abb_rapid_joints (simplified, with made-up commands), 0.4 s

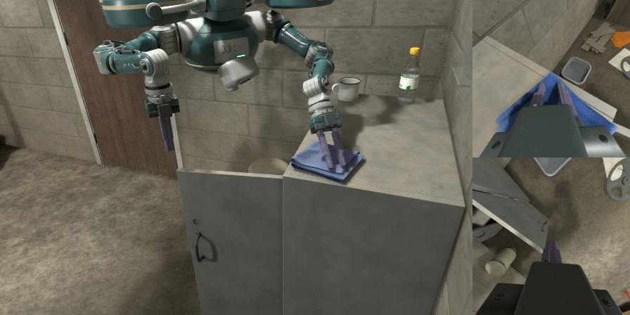R joints 86 56 -82 88 88 -95 32, 375 -290 1011, 0 0 -100, 0 -100 0, 0. L joints 67 24 -79 67 41 -50 47, 563 127 939, 66 -9 -74, -13 -99 0, 26. Torso joints 609. Camera 1237 -397 1435, -82 29 -49, 36 93 -7
T_ROB_R: MoveAbsJ [86.5,56.2,-82.4,88.2,88.0,-94.7,31.6], v10, fine, tool0;
T_ROB_R: g_MoveTo 0.0;
T_ROB_L: MoveAbsJ [67.0,24.4,-79.0,67.0,41.0,-50.0,46.7], v10, fine, tool0;
T_ROB_L: g_MoveTo 26.1;
Set_torso [608.7];

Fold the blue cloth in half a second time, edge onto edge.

T_ROB_L: MoveAbsJ [66.7,24.5,-79.1,67.0,40.7,-49.7,46.7], v10, fine, tool0;
